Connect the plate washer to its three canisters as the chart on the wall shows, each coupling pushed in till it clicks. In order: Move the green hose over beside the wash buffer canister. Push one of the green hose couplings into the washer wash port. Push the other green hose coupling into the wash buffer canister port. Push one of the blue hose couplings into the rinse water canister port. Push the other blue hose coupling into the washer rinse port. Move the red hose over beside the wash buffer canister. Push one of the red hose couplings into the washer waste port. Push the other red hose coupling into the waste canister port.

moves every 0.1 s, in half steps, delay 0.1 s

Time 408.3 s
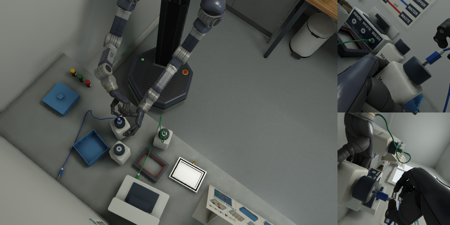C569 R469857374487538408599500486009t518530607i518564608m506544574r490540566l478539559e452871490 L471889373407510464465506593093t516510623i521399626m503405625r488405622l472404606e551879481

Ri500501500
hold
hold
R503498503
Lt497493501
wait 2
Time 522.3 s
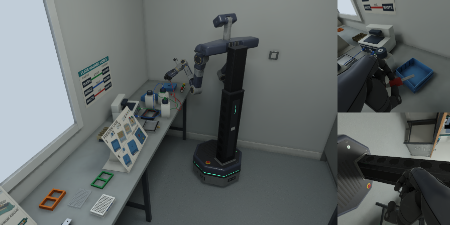C530 R641824803437570467551506414013t517527606i517567608m506543574r490541566l478539560e626721813 L488724802462588530575510566003t518467606i519442607m506455563r490457556l478458550e556730749

L476436424501490510500
L471444418501488510500
L465456415499486509500t502483490i503515492
L458470413500486507500t501488493i502511495m500499499
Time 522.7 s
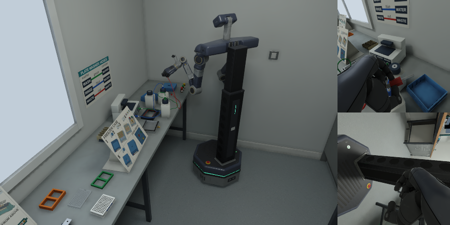C530 R641824803437570467551506414013t517527606i517567608m506543574r490541566l478539560e626721813 L482710785454584527569515571003t518467606i518442607m506455563r490457556l478458550e555730748

L452484414501486506500t501491495i501508497
L448498414500484504500
L444512416498482503500t501489494i502510495
L441524421499480502500t501490495i502510495
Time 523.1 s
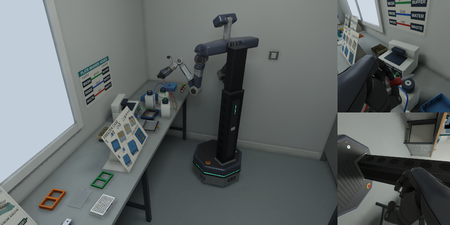C530 R641823803437571467551506414013t517527606i517567608m506543574r490541566l478539560e626721813 L470708766448583521559517579004t518467606i518442608m506454562r490457556l478458550e555730747

L441532424501480498500t501488494i502511494
L442536426500478496500t501487492i502513493
L441540428501476494500t502485491i503514492
L442546431503476492500t502483490i503516491m500501501
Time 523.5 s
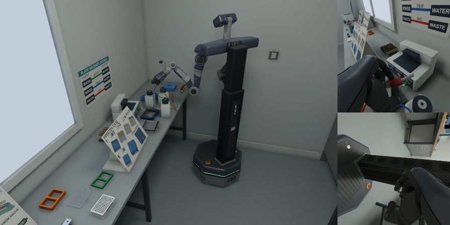C530 R641823803437571467551506414013t517527606i517567608m506543574r490541566l478539560e626721813 L457715749448584513547516587004t518467606i518442608m506454562r490457556l478458550e553730747

L443550432504478490500t502481489i504517490
L446556436504478490500e460490496
L451564439504476490500
L458572443505478489500
